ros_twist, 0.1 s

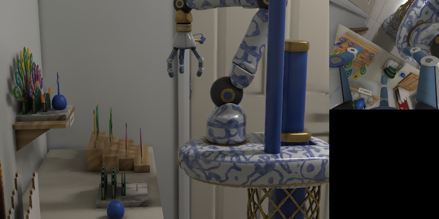R 186 -170 1164, -1 -1 -100, -3 100 -1, 102, tips 0 -63 147, 50 28 147, -50 28 147. Base. Camera 394 1620 1394, -7 -98 -20, -100 8 -1

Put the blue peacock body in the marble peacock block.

twist: {linear: {x: 0.112, y: 0.170, z: -0.110}, angular: {x: -0.02, y: 0.00, z: 0.04}}
gripper: {position: 0.094}
thumb: {thumb_x: 0.000, thumb_y: 0.023, thumb_z: 0.000}
index: {index_x: 0.000, index_y: 0.000, index_z: 0.000}
middle: {middle_x: 0.000, middle_y: 0.000, middle_z: 0.000}
cmd_vel: {linear: {x: 0.000, y: 0.000}, angular: {z: 0.00}}
